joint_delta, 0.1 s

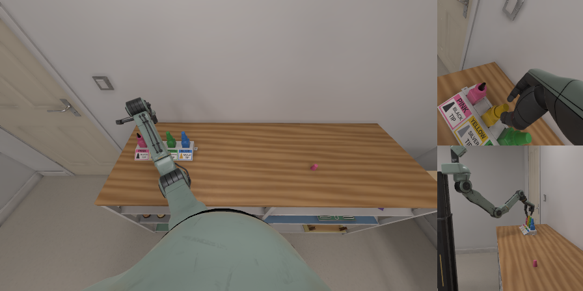R joints -37 45 79 -8 -88 11, 677 441 170, 0 0 -100, 91 41 0, 18, tips 20 29 149, 20 78 150, 8 55 77, -13 51 70. Torso joints 663. Base. Head 5 50. Camera 106 6 758, 64 5 -77, 8 -100 0

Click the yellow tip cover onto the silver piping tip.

R500504502500494500500t500501500i500504499m500498509r500499507 B500500500 E501500
